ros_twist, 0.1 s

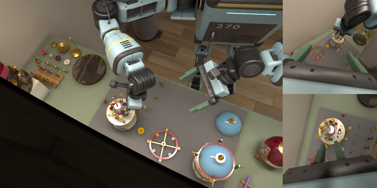R 483 -433 225, 7 -34 -94, -98 -18 -1, 28. L 477 -208 367, 26 -72 -64, -94 -34 0, 110. Base. Camera 791 -258 1051, -39 -14 -91, -14 99 -9

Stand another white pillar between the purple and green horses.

right_twist: {linear: {x: -0.164, y: 0.070, z: -0.062}, angular: {x: -0.05, y: -0.02, z: 1.39}}
right_gripper: {position: 0.028}
left_twist: {linear: {x: 0.000, y: 0.000, z: 0.000}, angular: {x: 0.00, y: 0.00, z: 0.00}}
left_gripper: {position: 0.110}
cmd_vel: {linear: {x: 0.000, y: 0.000}, angular: {z: 0.00}}
